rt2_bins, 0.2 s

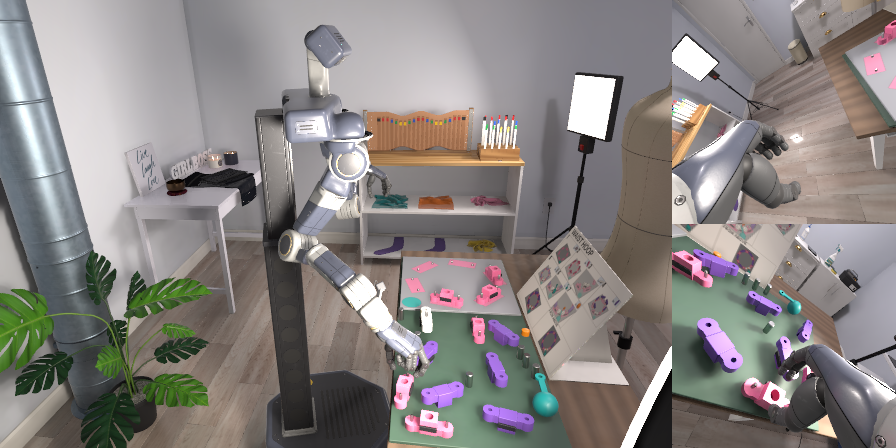R 166 -482 84, 0 0 -100, 88 -47 0, 44, tips 15 17 124, 23 76 125, 6 76 125, -10 40 66, -22 39 59. L 303 470 212, 0 0 -100, -100 -8 0, 49, tips 15 -15 124, 21 -79 125, 4 -79 125, -12 -79 122, -28 -81 109. Base. Camera -83 -1365 849, 10 92 -38, 99 -12 -4

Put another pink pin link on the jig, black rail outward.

0 127 127 125 128 128 128 145 128 130 128 128 126 128 128 127 128 128 128 128 128 128 128 128 128 128 128 128 128 125 128 128 128 128 128 128 128 128 128 128 128 128 128 128 128 128 128 128
